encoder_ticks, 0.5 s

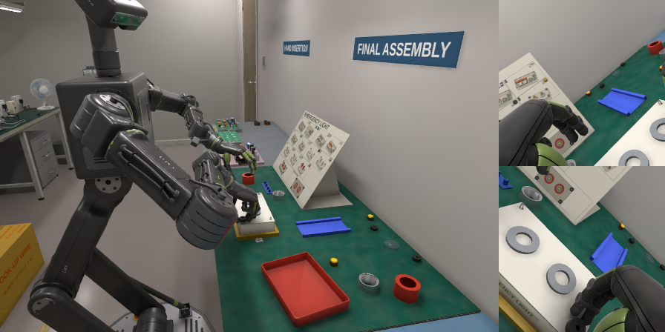R joints 55 43 -90 132 18 -83 82, 363 -92 68, 1 0 -100, 98 19 1, 20, tips 14 27 124, 24 63 125, 5 61 124, -10 43 56, -22 41 51. L joints 61 56 -95 139 -1 -58 87, 392 86 137, 30 -26 -92, -87 33 -37, 61, tips 15 -9 125, 23 -85 126, 6 -84 125, -10 -40 66, -22 -39 60. Torso joints 459. Base. Camera 234 -902 564, 17 91 -37, 98 -19 -1
2677,2534,1019,3554,2248,1102,2977,20,14,27,124,24,63,125,5,61,124,-10,43,56,-22,41,51,2738,2691,965,3625,2034,1391,3033,61,15,-9,125,23,-85,126,6,-84,125,-10,-40,66,-22,-39,60,459,0,0,2048

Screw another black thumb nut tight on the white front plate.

2714,2547,997,3510,2264,1293,2822,39,16,18,124,24,72,126,6,73,125,-10,41,64,-21,39,56,2738,2691,965,3624,2034,1392,3033,61,15,-9,125,23,-85,125,6,-84,125,-10,-40,66,-21,-39,60,459,0,0,2048
